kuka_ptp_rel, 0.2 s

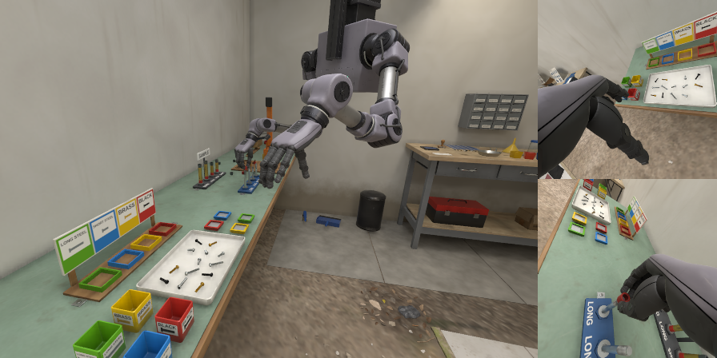R joints -12 3 114 17 -66 -20, 410 -242 125, 2 3 -100, 94 34 3, 13, tips 15 32 124, 22 61 125, 5 59 125, -12 41 60, -27 39 54. L joints 25 25 91 25 -79 1, 592 424 282, 0 0 -100, -100 0 0, 96, tips 15 12 123, 26 -105 124, 5 -106 125, -16 -106 122, -40 -102 103. Torso joints 647. Base. Camera 907 911 464, -46 -83 -31, -88 48 2

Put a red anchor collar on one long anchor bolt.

R: PTP_REL {A1 0.06, A2 -0.16, A3 -4.10, A4 0.46, A5 3.84, A6 -1.37}
R: GRIP(0.0)
R: SET_thumb({thumb_x 0.9, thumb_y 4.2, thumb_z -1.2})
